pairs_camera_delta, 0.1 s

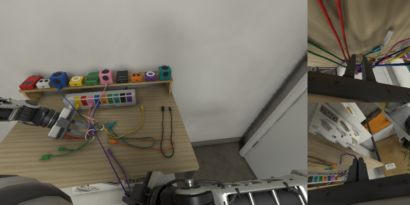R -67 252 359, -64 37 67, -36 62 -69, 2. L -271 121 556, 75 45 49, 29 -88 37, 16. Base. Head 25 42. Camera 503, 0 -74 -67

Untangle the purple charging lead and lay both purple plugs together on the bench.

R: position x=+1 y=+1 z=-1 rotation rx=+0.0 ry=-0.1 rz=-0.1 grip=-2 | L: position x=+0 y=-2 z=-5 rotation rx=+4.0 ry=-4.9 rz=+0.3 grip=-16 | base forward=+0 left=+0 turn_left=+0.0
